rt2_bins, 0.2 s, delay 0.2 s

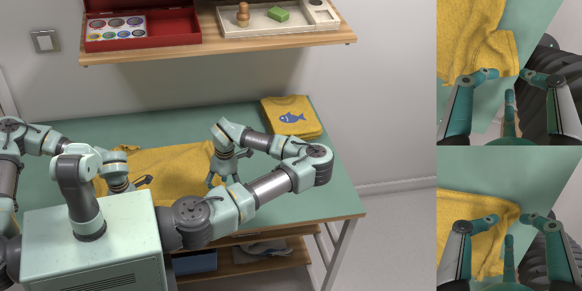R 353 -383 872, 0 0 -100, -94 34 0, 42, tips 0 -29 147, 25 14 147, -26 14 147. L 306 -67 867, 0 -5 -100, -64 -76 4, 42, tips 0 29 146, 25 -15 147, -25 -15 147. Base. Camera -563 -117 1993, 69 -19 -70, -25 -97 1

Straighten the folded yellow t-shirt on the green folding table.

0 123 128 123 128 128 128 180 128 128 128 128 128 128 128 128 128 126 130 122 129 128 128 179 128 128 128 128 128 128 128 128 128 128 128 128
